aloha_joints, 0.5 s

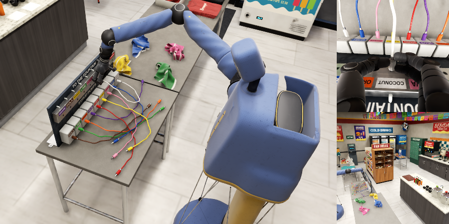R joints 106 37 -117 83 -66 4 51, 952 -311 230, 23 -2 -97, 6 100 0, 8, tips 0 -17 159, 15 10 162, -15 15 160. Torso joints 763. Base. Camera 150 1082 1547, 16 -69 -71, -95 -30 8
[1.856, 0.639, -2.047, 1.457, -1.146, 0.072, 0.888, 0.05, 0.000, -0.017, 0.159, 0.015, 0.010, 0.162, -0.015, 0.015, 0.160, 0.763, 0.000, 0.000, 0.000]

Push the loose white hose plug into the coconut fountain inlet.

[1.854, 0.633, -2.048, 1.443, -1.147, 0.078, 0.878, 0.00, 0.000, 0.007, 0.142, 0.015, -0.012, 0.146, -0.015, -0.006, 0.148, 0.763, 0.000, 0.000, 0.000]
